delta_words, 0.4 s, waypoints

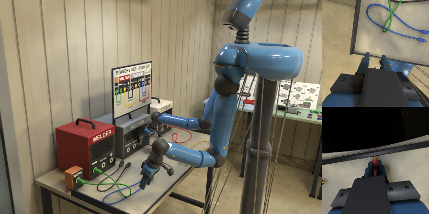R -92 809 1817, -35 91 21, 50 0 87, 14. L -56 731 1157, -30 94 17, 49 0 87, 34. Base. Camera 1713, 1 29 96, 100 -3 0

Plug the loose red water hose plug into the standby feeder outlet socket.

R left 8 away 4 tipaway 0 close 14 L left 1 down 1 tipaway 0 B500500500
